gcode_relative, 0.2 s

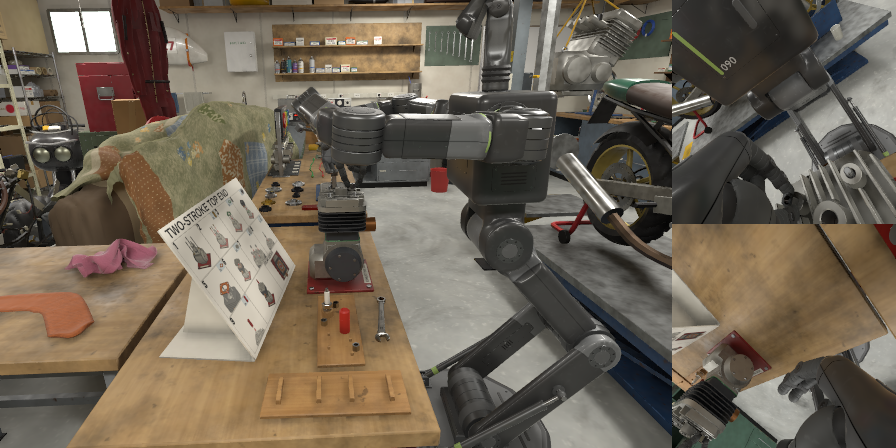R 412 -304 264, -26 97 0, 2 1 -100, 66, tips 15 6 124, 24 87 125, 6 88 126, -10 40 66, -21 39 59. L 352 0 253, 1 -1 -100, 99 15 0, 1, tips 14 -35 124, 17 -58 126, 6 -45 63, -10 -43 56, -22 -41 51. Base. Camera 364 1035 499, 3 -94 -33, -100 -3 -2

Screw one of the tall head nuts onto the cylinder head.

T2 G91 G1 X0.0 Y0.0 Z0.0 A0.1 B0.1 C-23.6 S0.0
T2 M100 (thumb) 1.7 -0.5 0.0
T2 M100 (index) -0.1 1.1 -0.1
